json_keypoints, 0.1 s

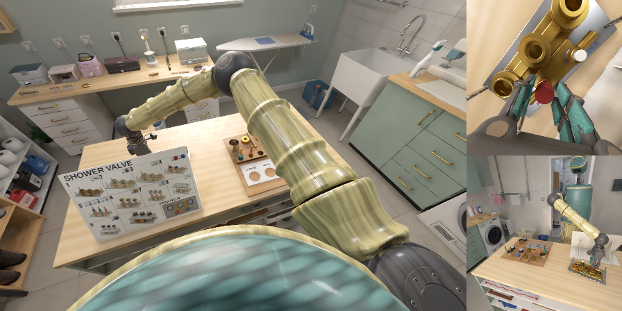R 751 230 923, 0 -1 -100, -97 -24 0, 41. Base. Head -16 50. Camera 125 -22 1615, 61 -17 -77, -27 -96 0
{"arm": {"points": [751.0, 231.4, 1043.2, 780.4, 237.0, 923.2, 721.7, 222.3, 923.3]}, "base": [0.0, 0.0, 0.000], "head": [-0.277, 0.877]}

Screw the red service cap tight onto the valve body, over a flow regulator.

{"arm": {"points": [750.5, 231.3, 1044.0, 773.3, 249.6, 923.7, 727.3, 210.2, 924.3]}}
